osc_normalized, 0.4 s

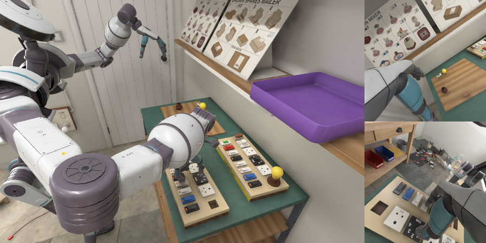R 614 -371 89, 27 0 -96, -96 -4 -27, 43, tips 21 12 153, 22 96 154, 9 54 93. L 607 331 412, 0 0 -100, -100 0 0, 119, tips 22 14 152, 30 -130 154, 6 -130 154. Base. Camera 431 -897 727, 23 80 -55, 96 -29 -2

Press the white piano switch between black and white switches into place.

[0.002, -0.004, -0.006, 0.000, 0.000, 0.000, 0.14, 0.000, 0.000, 0.000, -0.002, 0.044, -0.003, 0.000, 0.000, 0.000, 0.000, 0.000, 0.000, 0.000, 0.000, 0.000, -1.00, 0.000, 0.000, 0.000, 0.000, 0.000, 0.000, 0.000, 0.000, 0.000, 0.000, 0.000, 0.000]
